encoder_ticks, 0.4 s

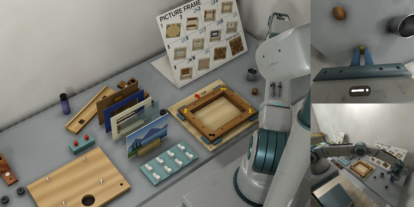R joints 48 77 -4 41 5 63 -23, 517 -538 17, 0 1 -100, 48 88 1, 11. Torso joints 515. Base. Camera -302 643 1224, 55 -40 -73, -58 -81 0
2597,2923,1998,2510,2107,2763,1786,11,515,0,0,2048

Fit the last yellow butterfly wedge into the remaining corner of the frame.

2592,2862,2000,2579,2104,2755,1773,0,515,0,0,2048
